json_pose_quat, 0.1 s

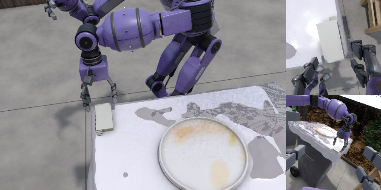R 538 -42 1219, 1 99 -15, 99 2 17, 128. L 632 329 1058, 8 16 -98, 90 -44 0, 81. Camera 845 980 1803, -35 -58 -74, -82 56 -5
{"right": {"position": [0.538, -0.042, 1.219], "rotation": [0.418, -0.492, -0.578, -0.499], "gripper": 0.128}, "left": {"position": [0.632, 0.329, 1.058], "rotation": [0.048, -0.845, -0.526, -0.079], "gripper": 0.081}}

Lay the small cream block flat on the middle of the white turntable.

{"left": {"position": [0.632, 0.331, 1.045], "rotation": [0.015, -0.849, -0.528, -0.026]}}
